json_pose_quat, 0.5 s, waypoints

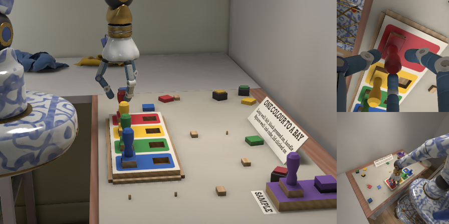R 337 207 107, 0 0 -100, 99 -11 0, 39, tips 0 -27 146, 24 14 147, -24 14 146. Base. Camera 296 -1082 507, 12 94 -33, 99 -12 0
{"arm": {"position": [0.337, 0.207, 0.107], "rotation": [0.002, -0.744, -0.668, -0.001], "gripper": 0.039, "thumb": [0.000, -0.027, 0.146], "index": [0.024, 0.014, 0.147], "middle": [-0.024, 0.014, 0.146]}, "base": [0.000, 0.000, 0.000]}

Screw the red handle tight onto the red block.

{"arm": {"position": [0.337, 0.206, 0.107], "rotation": [0.002, -0.294, -0.956, 0.000], "index": [0.023, 0.014, 0.146], "middle": [-0.023, 0.013, 0.146]}}
